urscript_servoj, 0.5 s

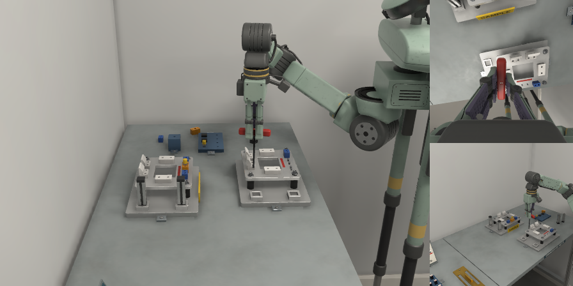R joints 34 112 -58 108 -58 110 -91, 566 170 183, 0 0 -100, -6 -100 0, 14. Torso joints 569. Base. Camera 527 1350 669, 11 -91 -40, -99 -12 -1
servoj([0.5964, 1.9488, -1.0193, 1.8889, -1.0046, 1.9238, -1.5800])
rq_move(224)
set_torso([0.569])
set_base([0.000, 0.000, 0.0000])

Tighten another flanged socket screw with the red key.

servoj([0.6000, 1.9391, -0.8891, 2.0073, -0.9025, 1.9654, -1.7697])
rq_move(255)
set_base([0.000, 0.000, 0.0001])
